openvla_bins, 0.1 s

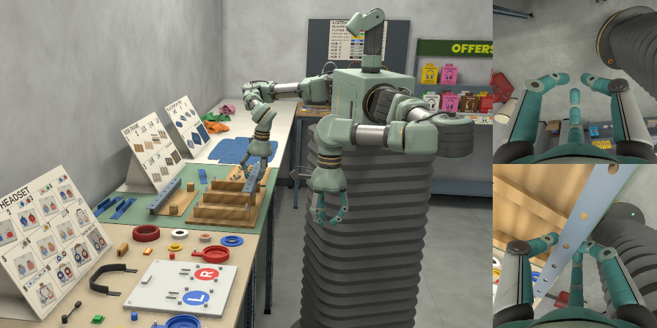R 40 48 1868, -11 95 31, 98 15 -11, 21, tips 0 -35 147, 6 8 147, -5 9 147. L 211 148 1300, -1 96 29, -20 -29 94, 21, tips 0 19 146, 16 -9 147, -16 -9 147. Base. Camera 702, 1 -96 -29

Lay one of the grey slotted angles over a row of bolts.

128 136 131 128 128 128 11 128 128 128 128 128 128 128 128 128 128 128 128 128 128 128 38 128 128 128 128 128 128 128 128 128 128 128 128
